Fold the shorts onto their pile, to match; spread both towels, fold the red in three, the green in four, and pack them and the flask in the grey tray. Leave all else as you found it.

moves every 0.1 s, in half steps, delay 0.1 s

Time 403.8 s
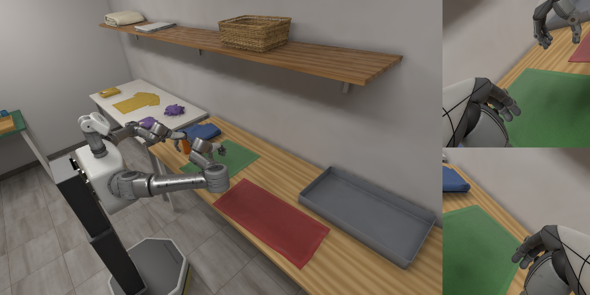C536 R470735552508599511560486579063t512512634i525591635m506590635r488591632e477679441 L416735582513599504406514468062t512488634i525410635m507410635r488409631e318713625

Re491606505
Re484612512
Re477616517
Re472610522
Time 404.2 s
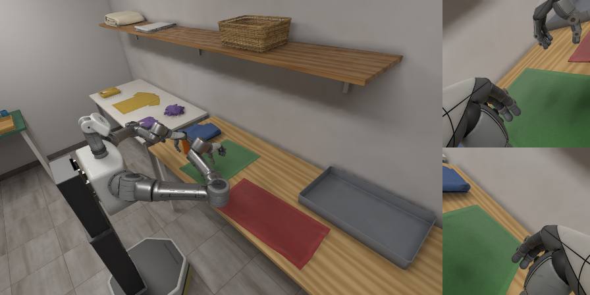C536 R470735552508599511560487579063t512512634i525591635m506590635r488591632e476701441 L416735582513599504406514468062t512488634i525410635m507410635r488409631e318714625

Re479572519
hold
hold
R498498498
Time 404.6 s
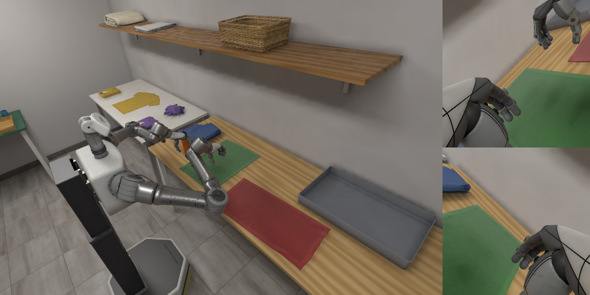C536 R470735552508599511560486579063t512512634i525591635m506590635r488591632e472716444 L416735582513599504406514468062t512488634i525410635m507410635r488409631e318714625

hold
B500499500
B501494501
B502486502
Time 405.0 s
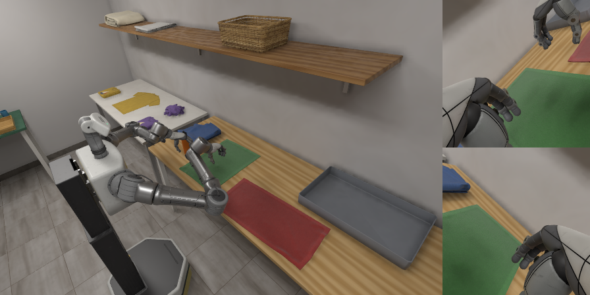C536 R470735552508599511560486579063t512512634i525591635m506590635r488591632e472716444 L416735582513599504406514468062t512488634i525410635m507410635r488409631e318714625

B503477503
B504468504
B505460505
B506453506
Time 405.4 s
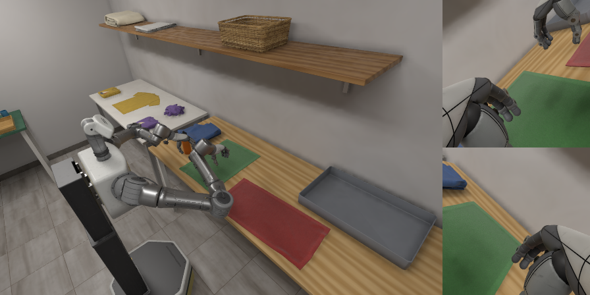C536 R477735546508599511559486579063t512512634i525591635m506590635r488591632e478716439 L422735576513599504406514467062t512488634i525410635m507410635r488409631e323714619

B507447507
B508441508
B509436509
B509432509
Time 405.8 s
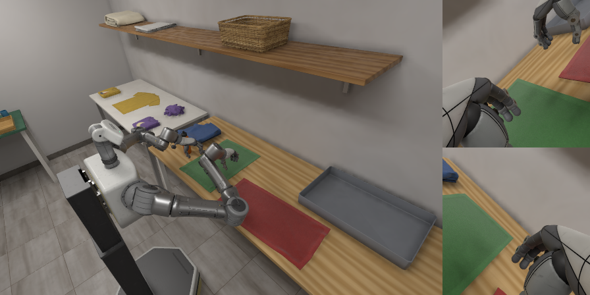C536 R491735533508599511558486580063t512512634i525591635m506590635r488591632e494716427 L436735562513599505407514466062t512488634i525410635m507410635r488409631e335714604

B510429509
B510427509
B510426510
B510426510
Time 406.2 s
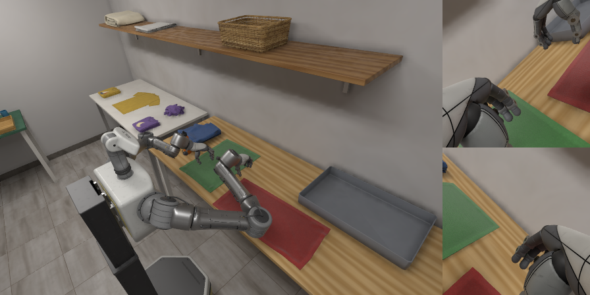C536 R511735517508599511556486582063t512512634i525591635m506590635r488591632e517716411 L455735545513599505408514463062t512488634i525410635m507410635r488409631e353714585

B510427510
B510429509
B509432509
B509436508
